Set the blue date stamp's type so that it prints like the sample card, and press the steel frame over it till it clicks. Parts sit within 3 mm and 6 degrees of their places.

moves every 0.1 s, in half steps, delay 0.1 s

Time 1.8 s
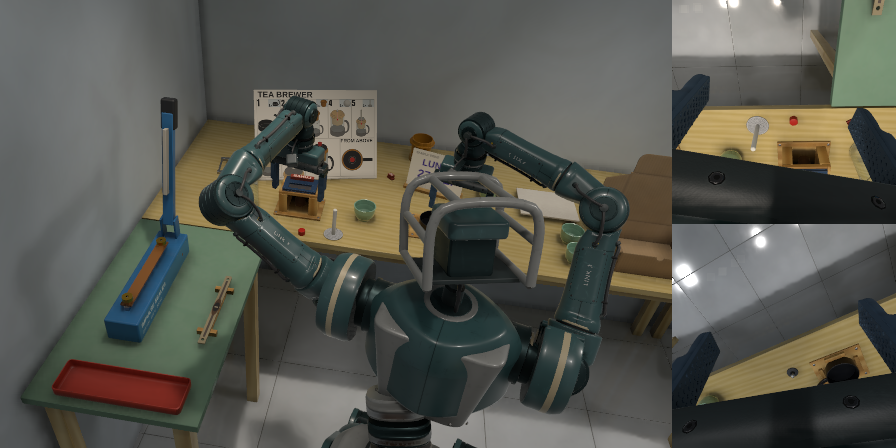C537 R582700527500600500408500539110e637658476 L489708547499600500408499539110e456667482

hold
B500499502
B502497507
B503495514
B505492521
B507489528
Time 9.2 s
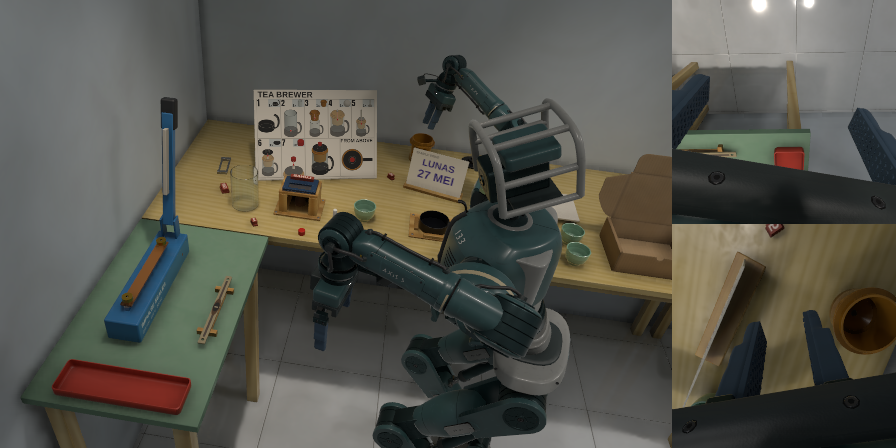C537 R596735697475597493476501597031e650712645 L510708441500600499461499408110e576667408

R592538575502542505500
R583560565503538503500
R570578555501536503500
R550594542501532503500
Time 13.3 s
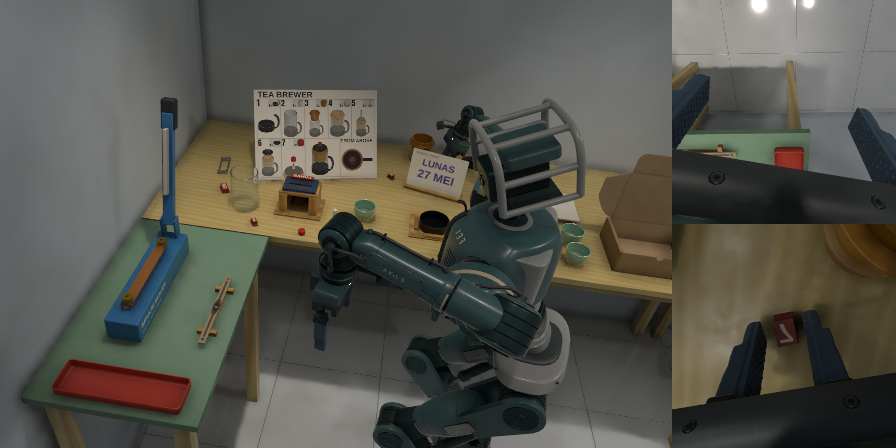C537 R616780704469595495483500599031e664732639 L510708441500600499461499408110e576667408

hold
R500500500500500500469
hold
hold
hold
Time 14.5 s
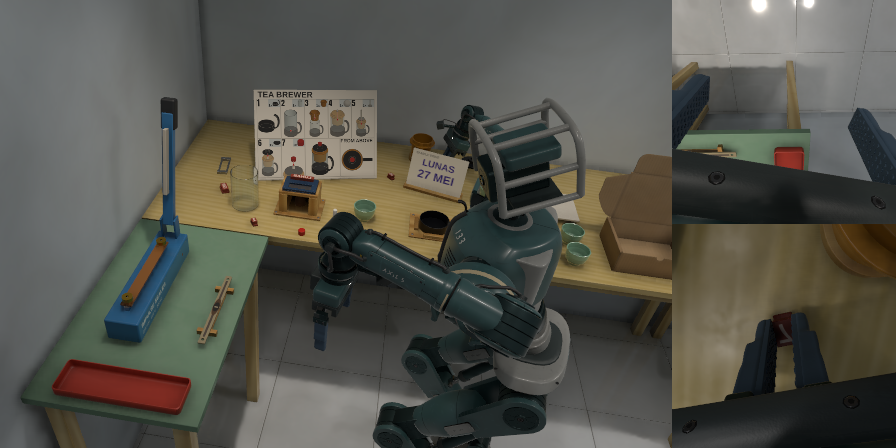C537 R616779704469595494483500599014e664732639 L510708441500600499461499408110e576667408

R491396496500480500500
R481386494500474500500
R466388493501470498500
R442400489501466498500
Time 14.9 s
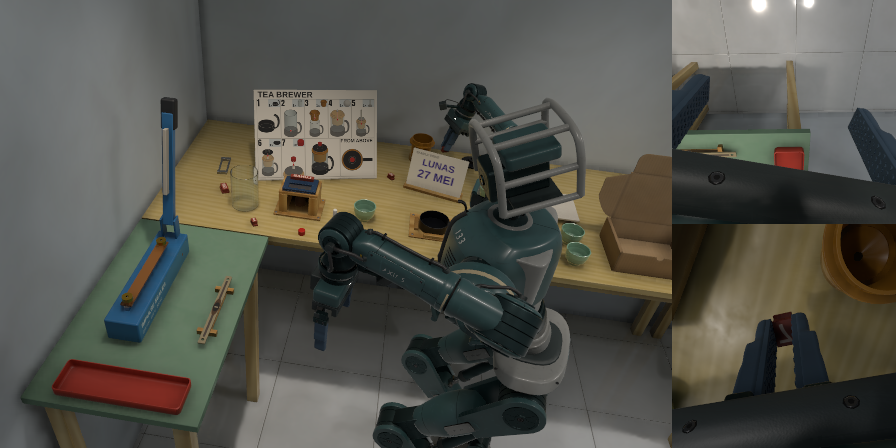C537 R614758703470595491470500595014e660724642 L510708441500600499461499408110e576667408

R422418485500464500500
R402448481500462500500
R391478476500462500500e427440513
R387494464500460500500
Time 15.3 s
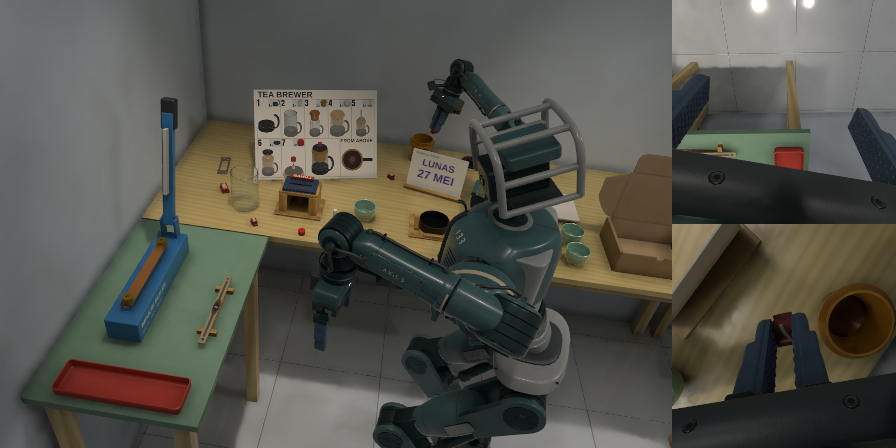C537 R598740700474595483446500584014e647711646 L510708441500600499461499408110e576667408

R393496449500460500500
R404502428500462500500
R417502414499464502500
R430500402499464502500
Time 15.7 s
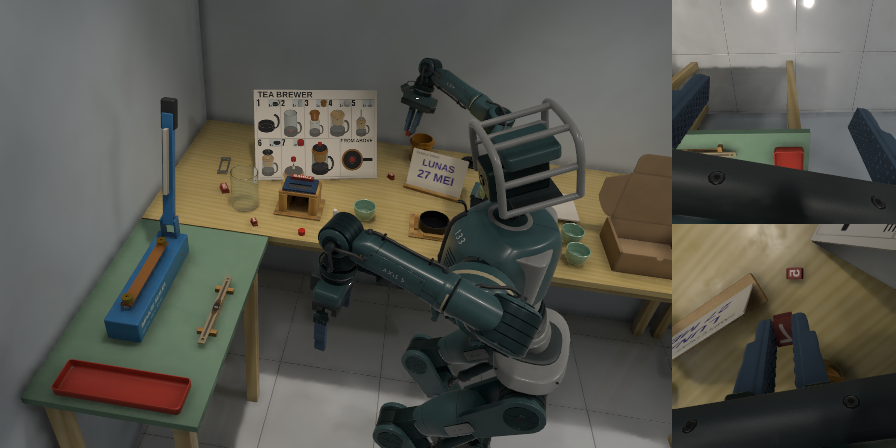C537 R576740690481595477424501566014e635704647 L510708441500600499461499408110e576667408

R442502394499466502500
R452510396500472500500e507500499
R461520406500478500500e503496499
R472530432497484501500
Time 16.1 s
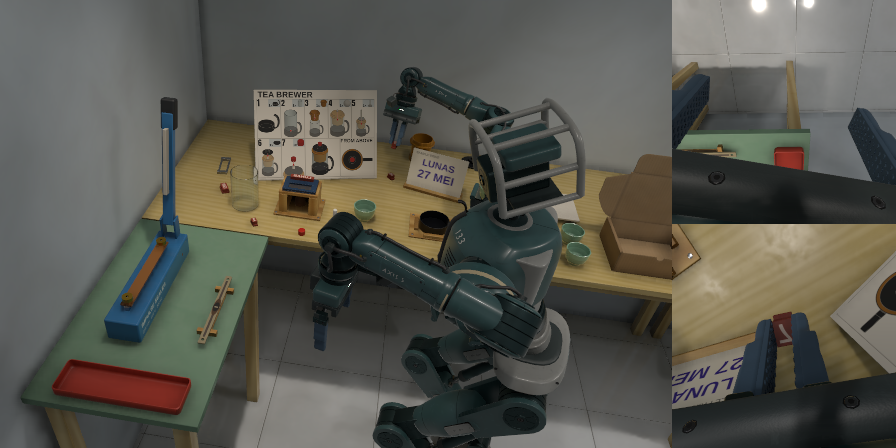C537 R563741669486595473411500545014e635704647 L510708441500600499461499408110e576667408

R485538459497490501500
R494526482
hold
hold
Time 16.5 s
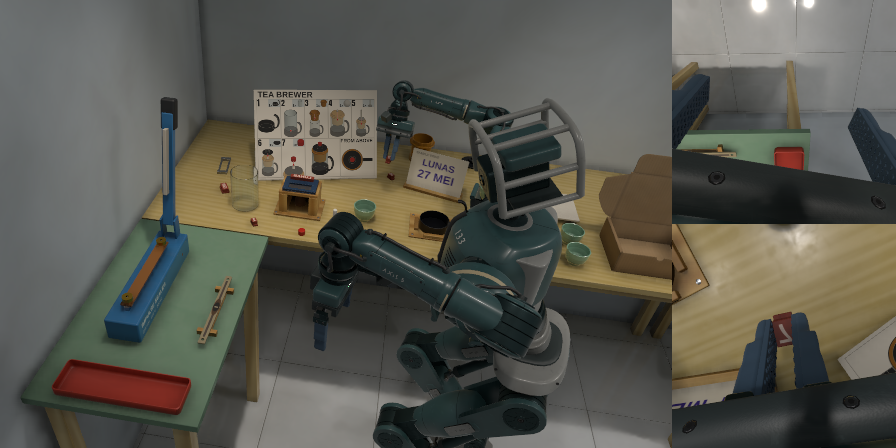C537 R559747658489595471407500538014e635705648 L510708441500600499461499408110e576667408

hold
B501501501
B507505510
B519513525
B533522542
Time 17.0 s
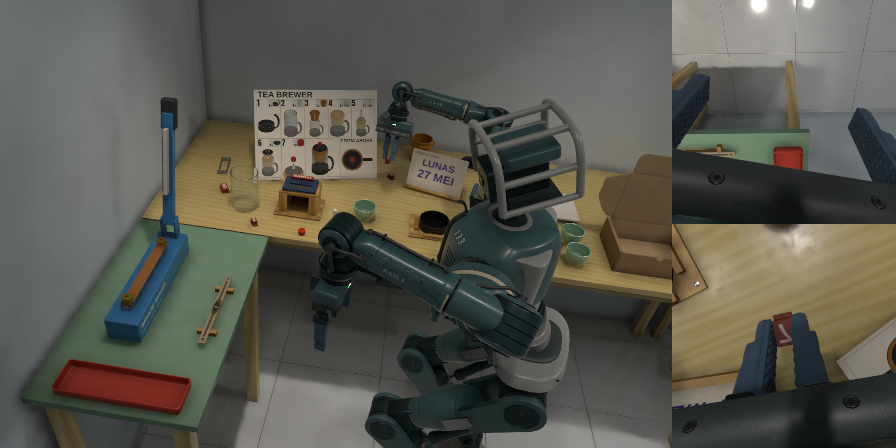C537 R557747658488595471407500537014e633705647 L510707440500600499462499407110e576667407

B542529553
B545531558
R500500500 B543530556
B536525547
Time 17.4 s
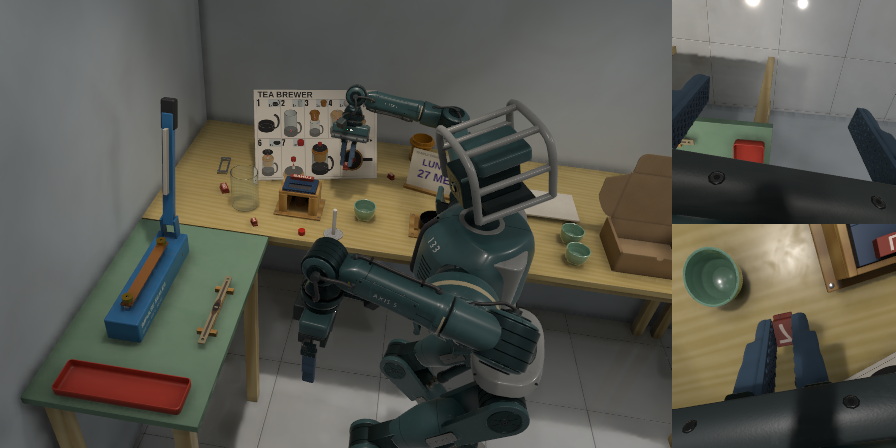C537 R518747643493595470403500524014e595705644 L502708421501600499475499403110e573667398

B524517532
B510507514
hold
hold
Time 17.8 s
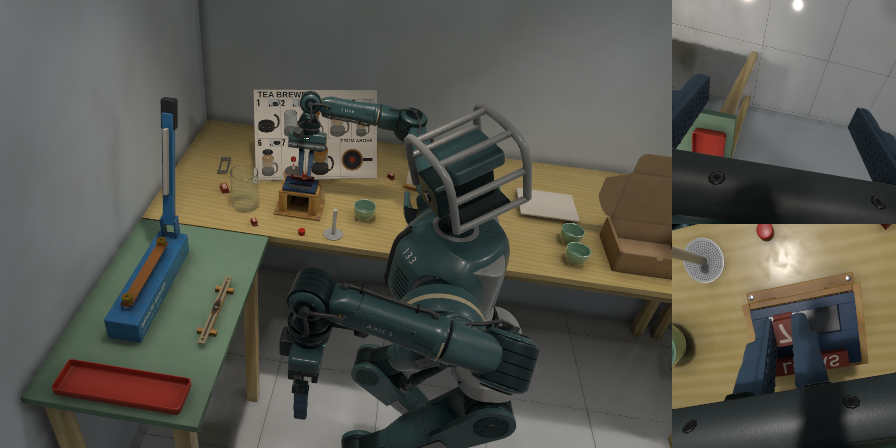C537 R492747629496595469401501513014e568704638 L499708406501600500485500401110e571667391

hold
hold
hold
hold
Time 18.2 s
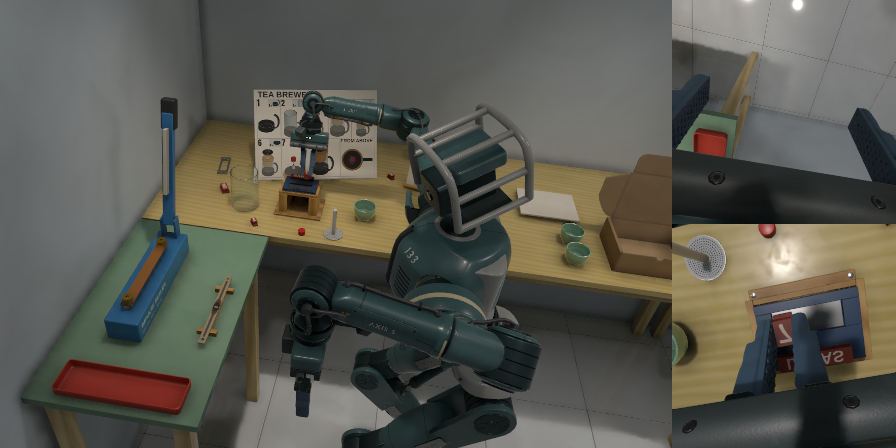C537 R493747630496595469401500514014e570705638 L499708407501600499485499401110e571667392

R497524503500502500500
R496544505503504499500
R496546505
R499532502
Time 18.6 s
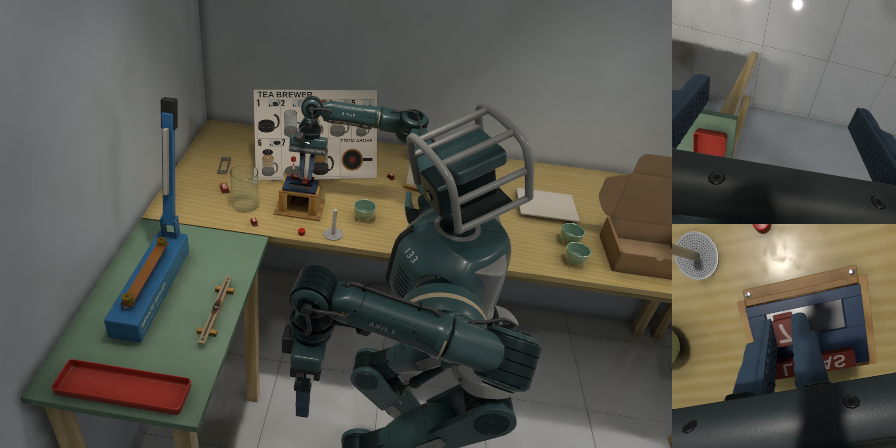C537 R492753631496595470401501516014e569706638 L499708407501600499485499401110e571667391

R500522500
R500518500
R500512500
R500508500
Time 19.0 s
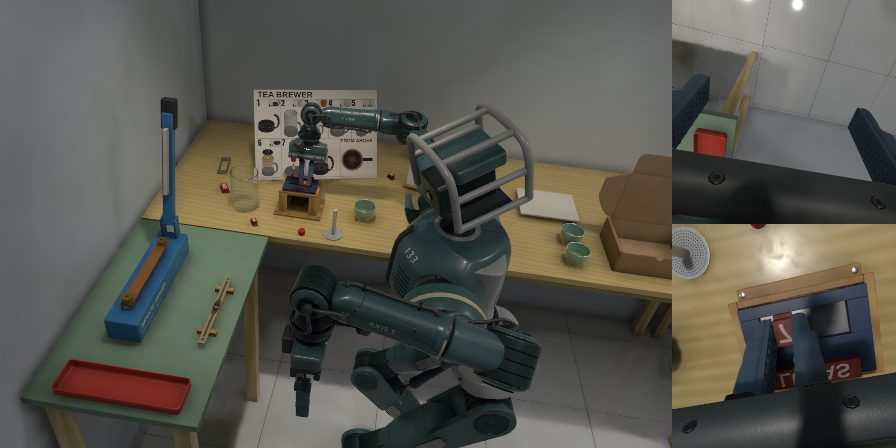C537 R492757631495595470401500516014e569707639 L499708407501600499485499401110e571667392

R500512500
R500514500
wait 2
R502510501
R502506501
R501504503
hold
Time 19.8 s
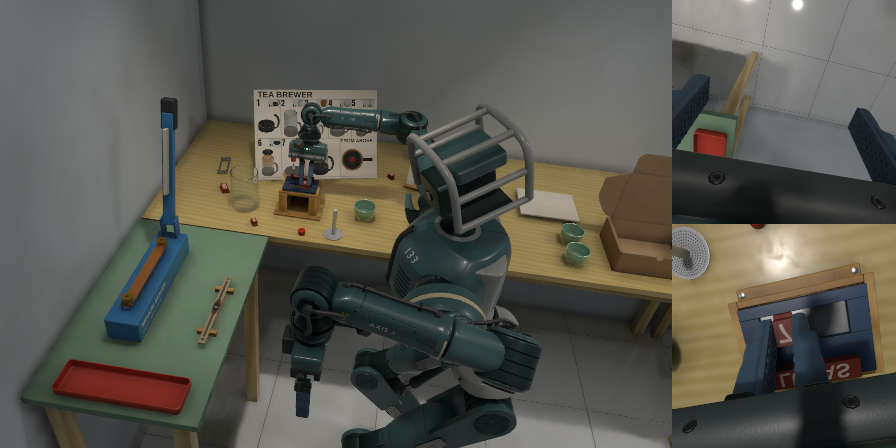C537 R492757631495595470401500516014e569707639 L499708407501600499485499401110e571667391

hold
R501498498
R500498496
R500500496
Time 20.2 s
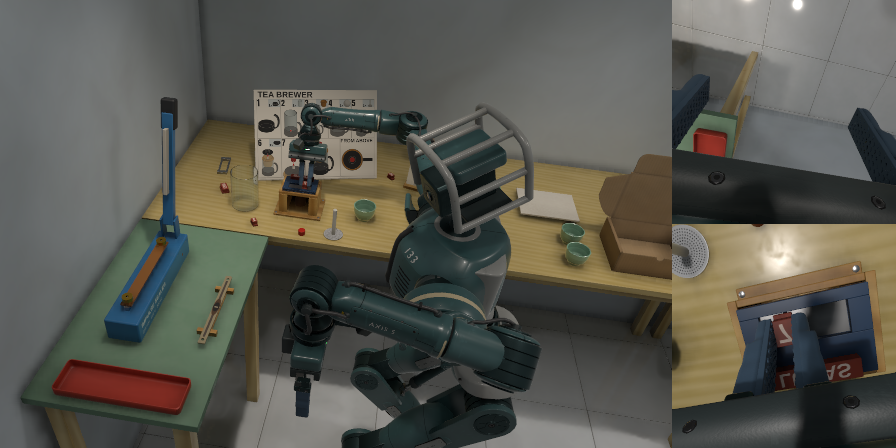C537 R492758631496595470401500516014e570707639 L499708407501600499485499401110e571667391

hold
R499502502
R499506502
R500510500
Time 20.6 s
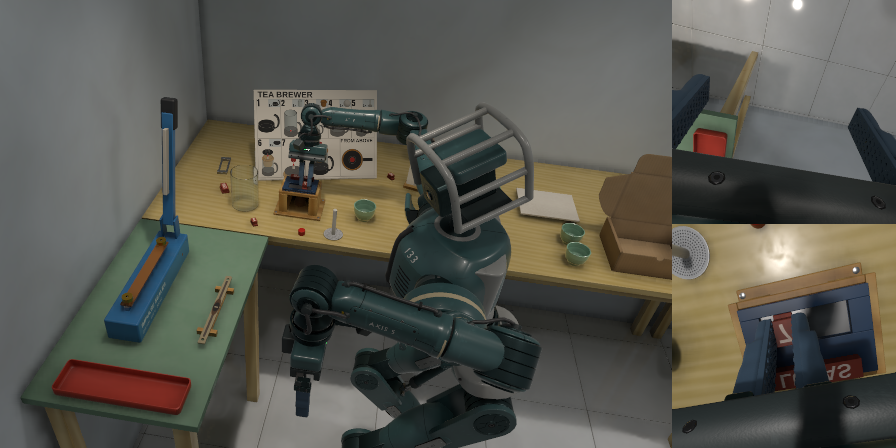C537 R492758631496595470401500516014e570707639 L499708407501600499485499401110e571667392

hold
hold
hold
R500504500498500499510
R500504500500500500507
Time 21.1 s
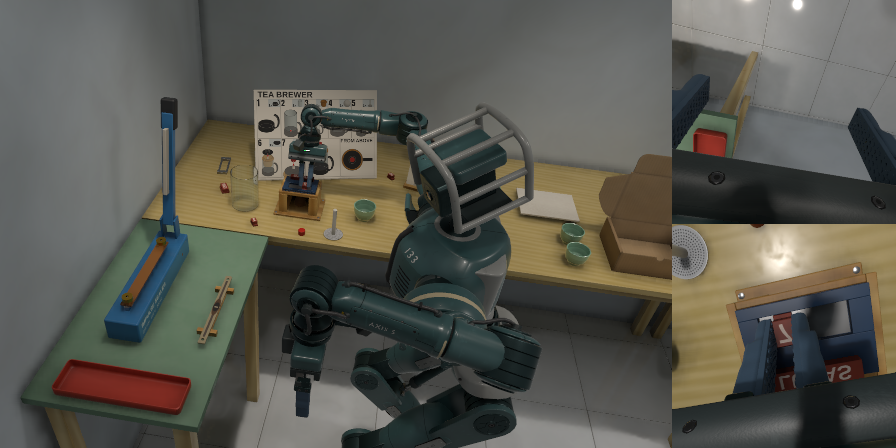C537 R492758631496595470401500516014e570708639 L499708407501600499485499401110e571667391

hold
hold
R500486500
R501462498500498500500
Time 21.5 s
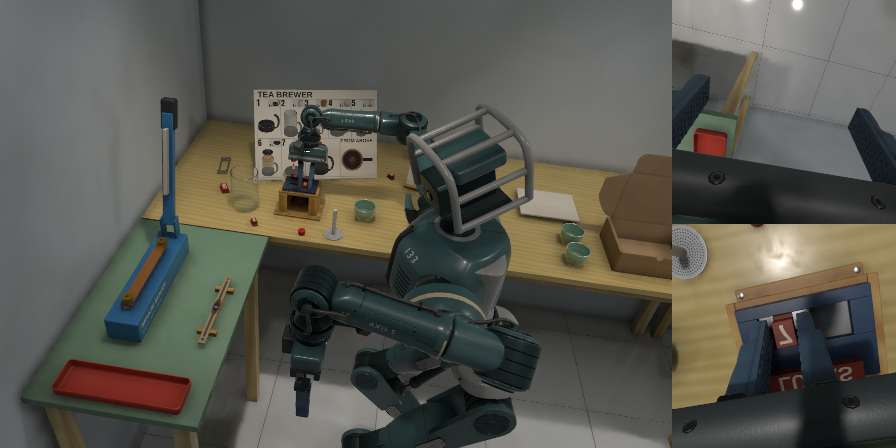C537 R492759631496595470401500516021e570708639 L499708407501600499485499401110e571667391

R502438484500490500514
R505428461500480500500
R506436448500478500500e490472494
R504454448500482500500
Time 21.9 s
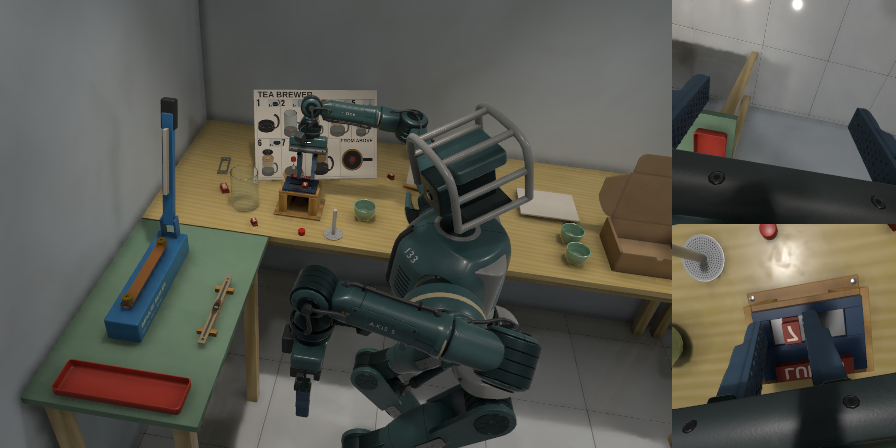C537 R493748627497595470400500509034e569705638 L499708407501600499485499401110e571667392

R503474460500490500500
hold
R502498496498498499500
hold
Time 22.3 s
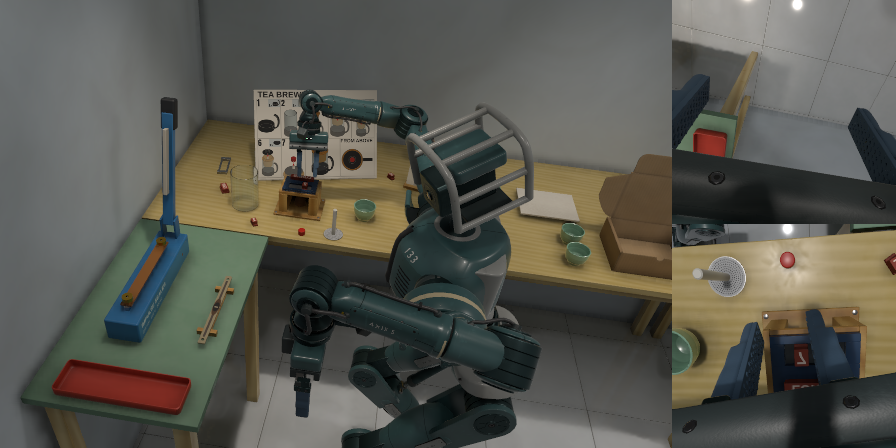C537 R494741619500595470400500500035e568702637 L499708407501600499485499401110e571667392

hold
B503499500
B511497500
B525494499
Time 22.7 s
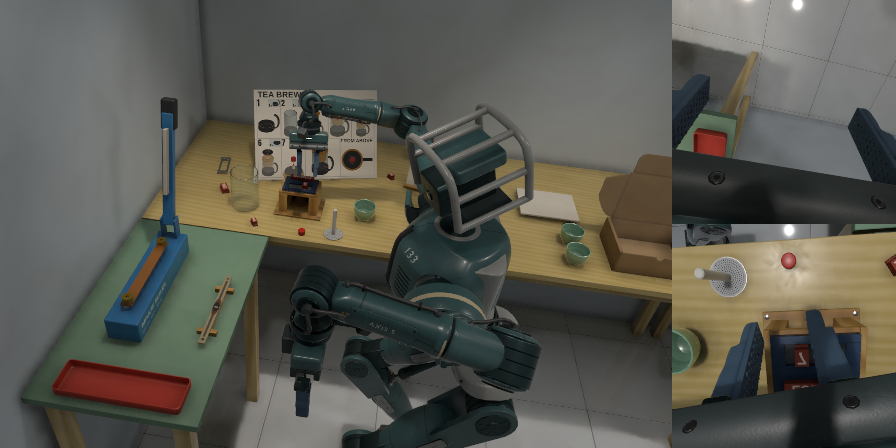C537 R494741619500595469400500499035e567702637 L499708407501600499485499401110e571667392

B538492499
B549489499
B557488499
B562487499
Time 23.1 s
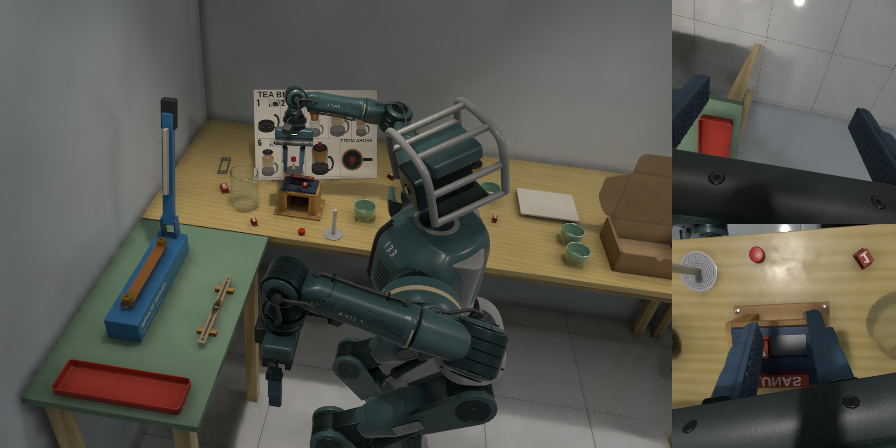C537 R480741624500595469400500500035e554702643 L486708412500600499485499401110e557667397

B563486498
B561486498
B556488499
B548490499
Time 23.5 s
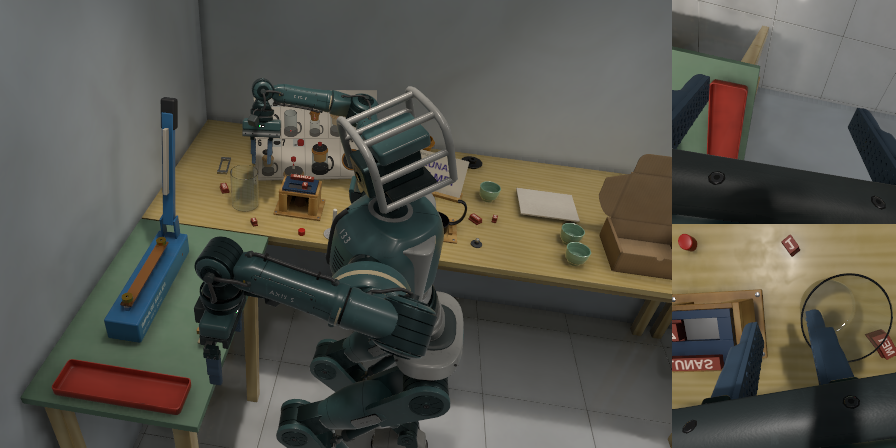C537 R456741635500595469400500500035e530702652 L460708422501600499484499401110e532667406

B537492499
B525494499
B512497500
hold
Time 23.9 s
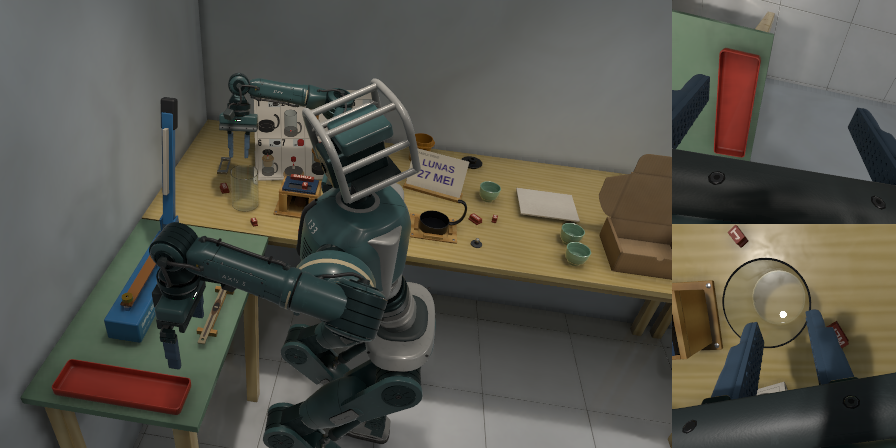C537 R440742641500595469400501500035e514702658 L443708429501600499484499401110e515667413

hold
hold
hold
hold
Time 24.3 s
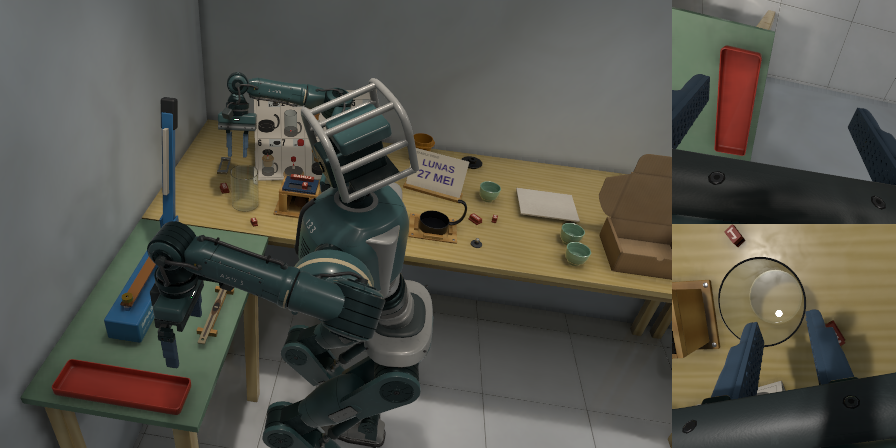C537 R439741641500595469400500500035e513702659 L443708429501600499484499401110e515667413

hold
R491480507500494500500
R479468519500488500500
R457488536500476500500
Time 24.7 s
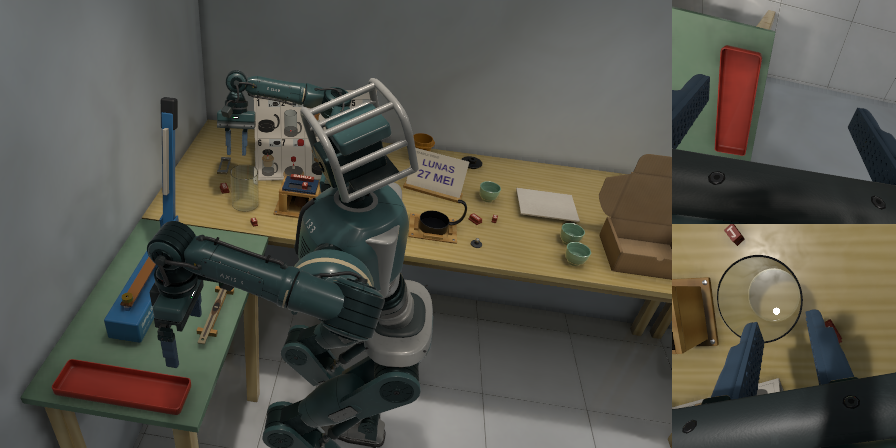C537 R438739642501595469400500498035e512701658 L443708429501600499484499401110e515667413

R443528550500466500500
R449570546500460500500
R465598533500458500500
R483608521499460502500
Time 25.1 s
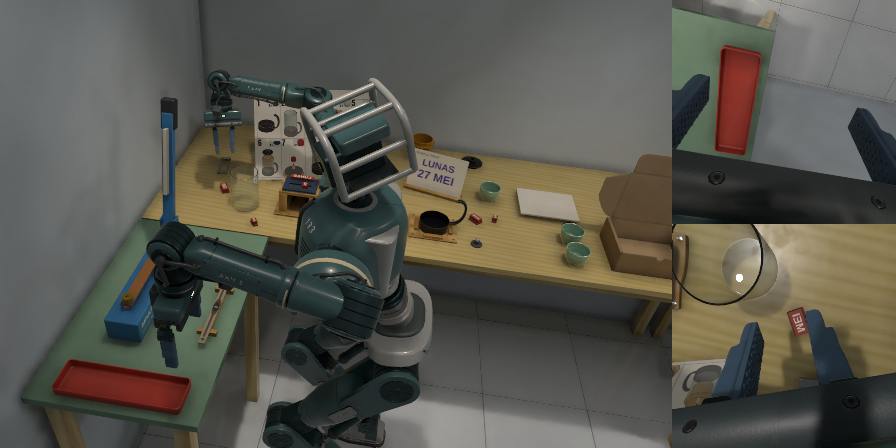C537 R428747651509595470404500473035e499699654 L443708429501600499484499401110e515667413

R491602511501468503500e476526495
R498582506501480503500
R500558500502488501500
R500532500
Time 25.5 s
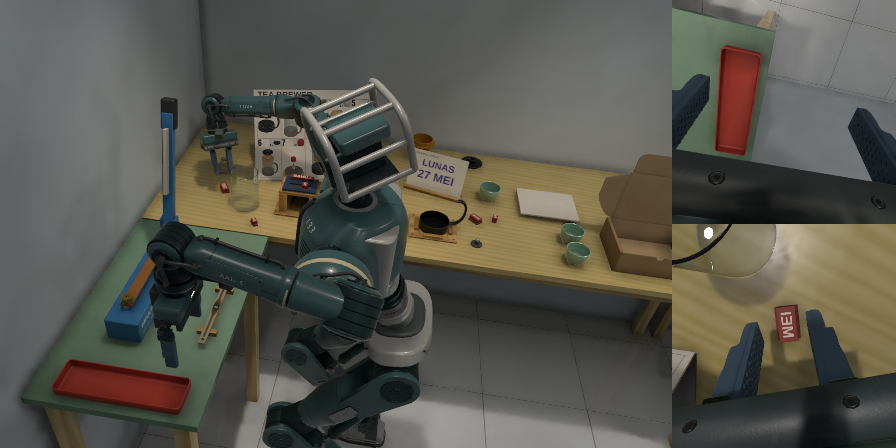C537 R427766653514595472411500454035e492705652 L443708429501600499484499401110e515667413

hold
hold
hold
hold
R501512503498508499500
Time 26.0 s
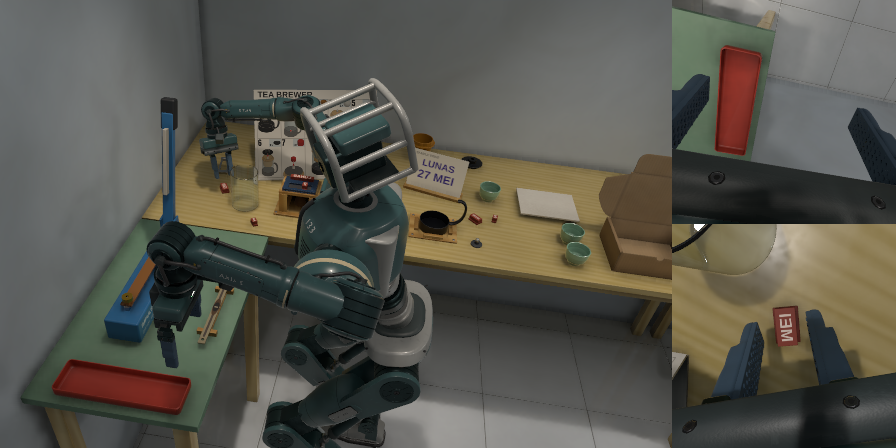C537 R426769653514595473412500453035e492707652 L443708429501600499484499401110e515667413

R500524506498514499500
R499532508500518500500
R498530506500518500500
R498532504
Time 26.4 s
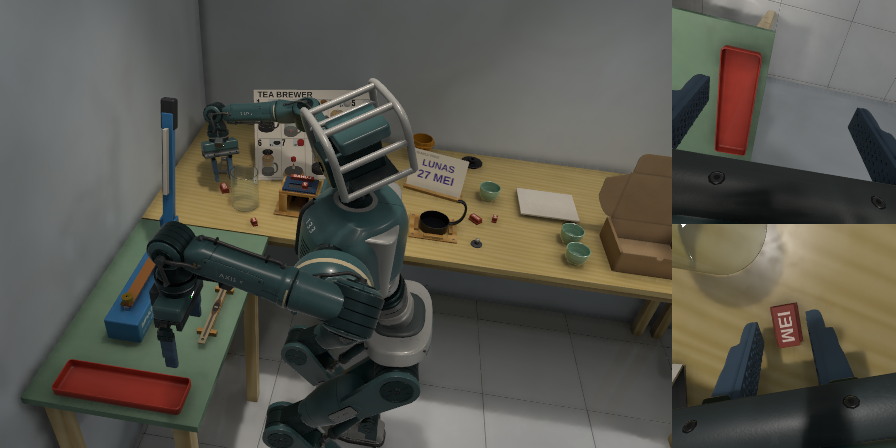C537 R426774654512595471407500462035e492709653 L443708429501600499484499401110e515667413

R499532502
R500526500500500500500
R500516500
R500508500
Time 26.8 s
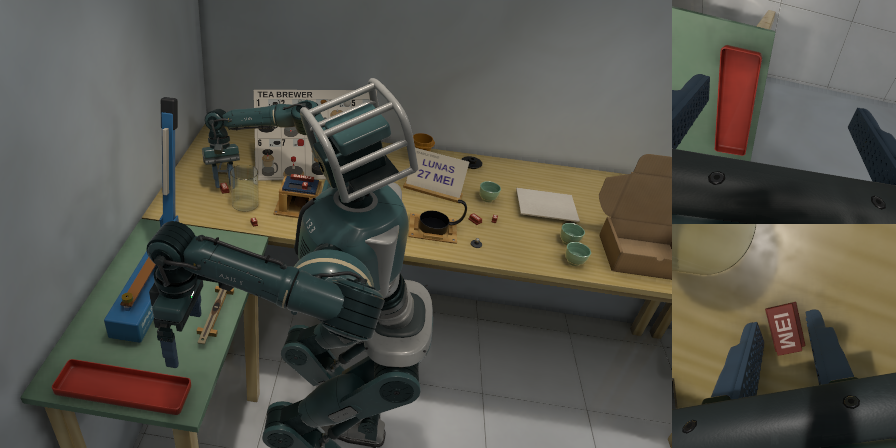C537 R426779654511595471406500465035e492711653 L443708429501600499484499401110e515667413

hold
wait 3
R500500500500500500465
hold
hold
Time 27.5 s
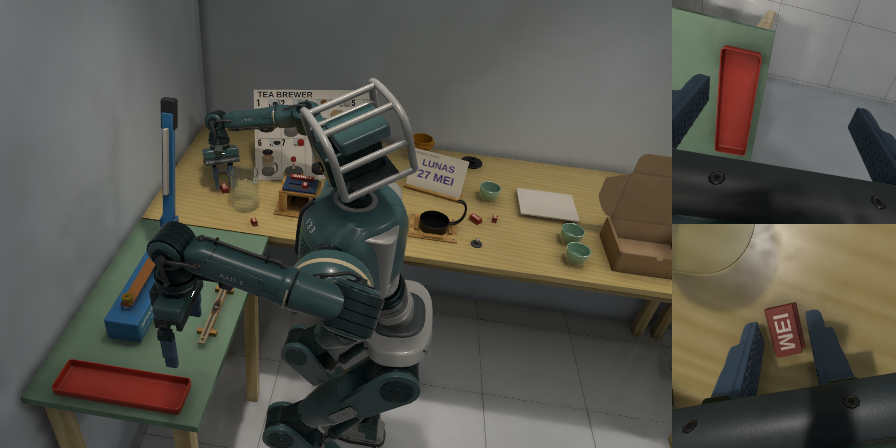C537 R426780654511595471406500465034e492712653 L443708429501600499484499401110e515667413

hold
hold
hold
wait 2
R500470500500510500500
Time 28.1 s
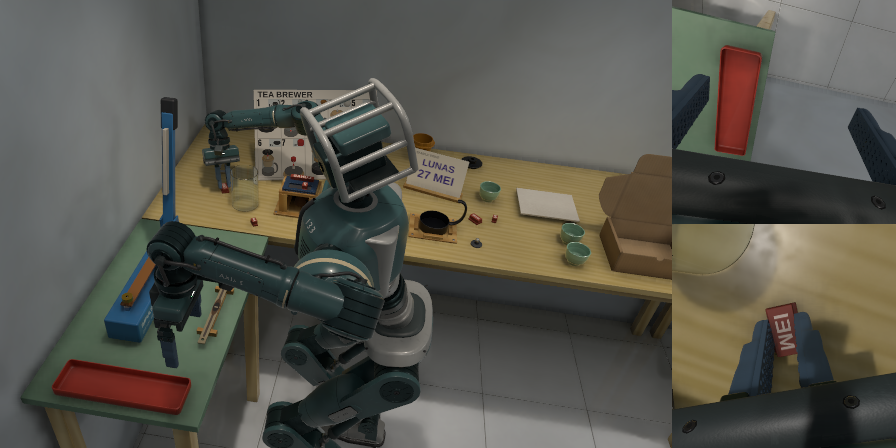C537 R426780654511595471406500465018e492712653 L443708429501600499484499401110e515667413

R498438499500522500500
R496412498500540500500
R494406498500556500500
R492404499500566500500e537466509
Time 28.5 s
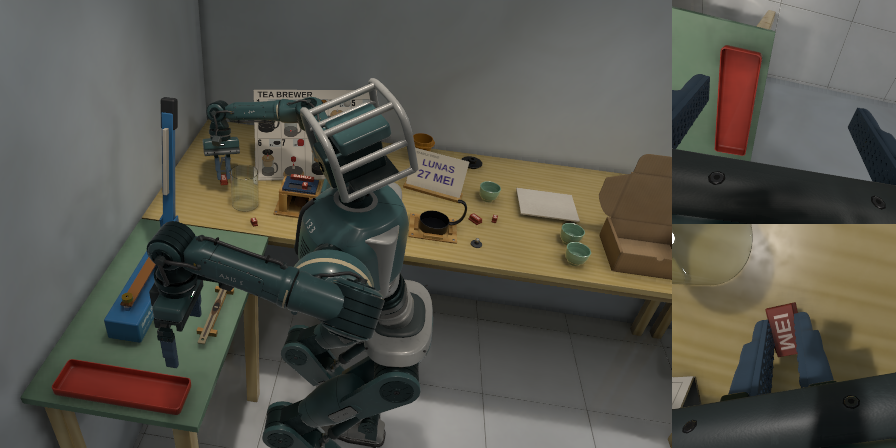C537 R426769654506595470402500480018e495708654 L443708429501600499484499401110e515667413

R490408498500570500500e536466506
R488412497501568498500
R486416496501564498500
R482428492498550499500
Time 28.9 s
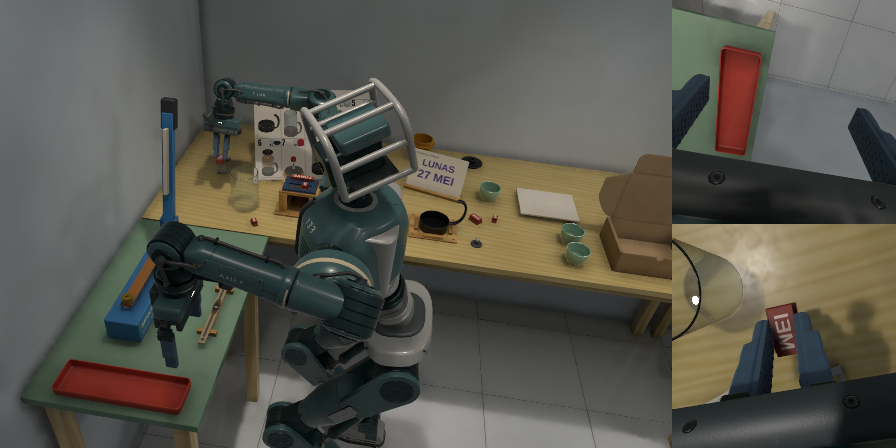C537 R424750654491595471404500529018e503701656 L443708429501600499484499401110e515667413

R480442492500536500500
R485468494500518500500
hold
hold
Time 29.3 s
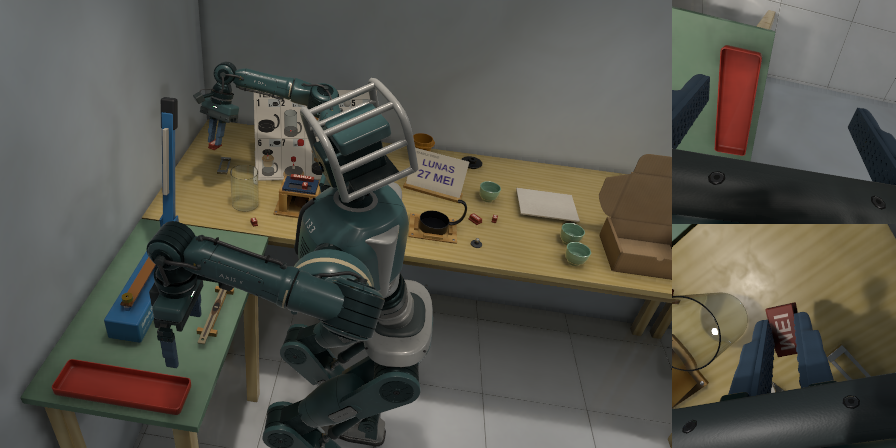C537 R420737652483595474416500554018e503697655 L443708429501600499484499401110e515667413

hold
R500500500
hold
B497502498
B490507493
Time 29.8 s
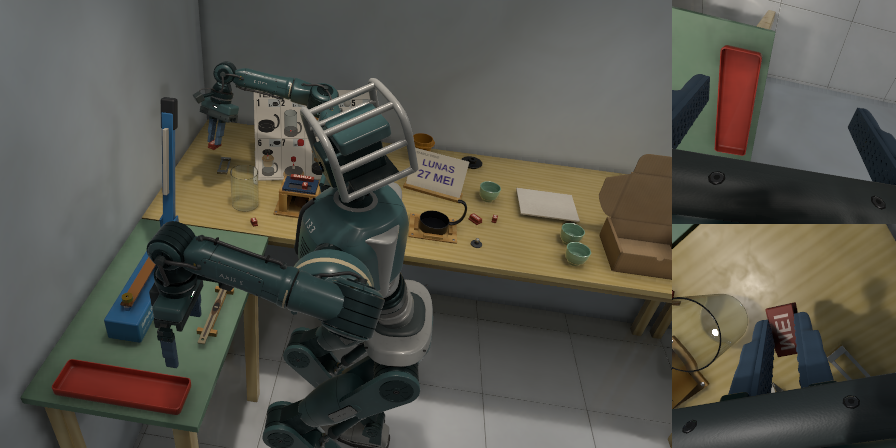C537 R420737652483595474416500554018e503697655 L443708429501600499484499401110e515667413

B480514485
B470521477
B462528471
B456533467
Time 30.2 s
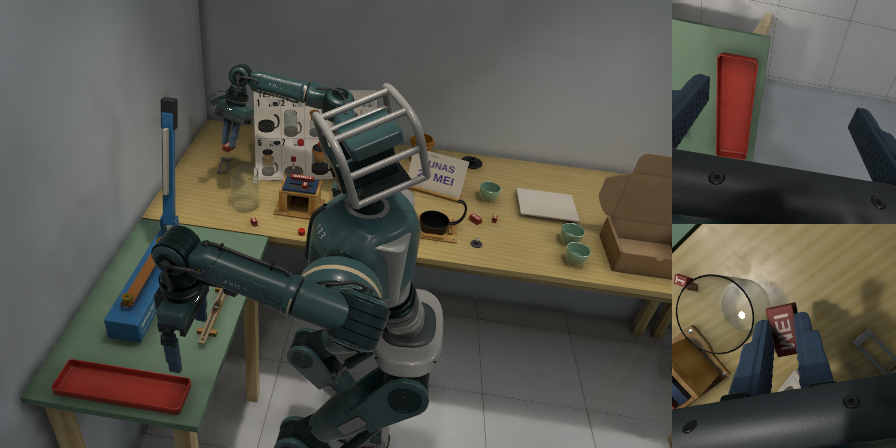C537 R435738650482595475418500558018e514697650 L446708426501600499479499402110e517667407

B453536464
B452536463
B453535464
B457532467
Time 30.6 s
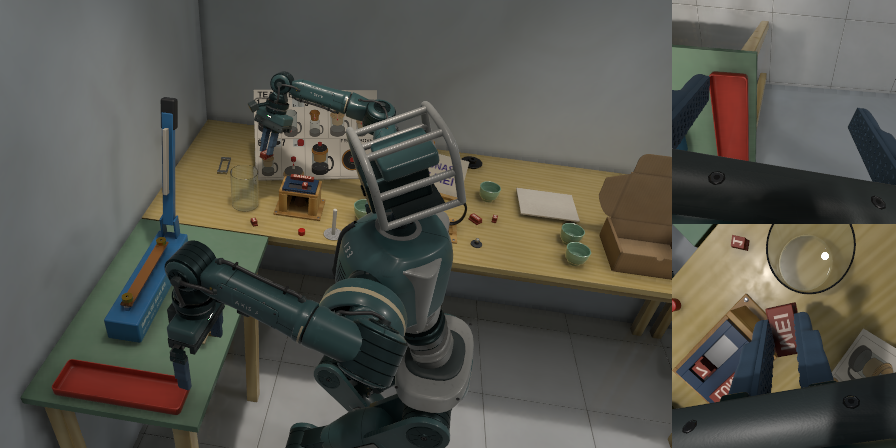C537 R465737641479595477425500566018e543697633 L453708417501600499469499405110e521667392

B463527471
B472521477
B481514485
B491507493
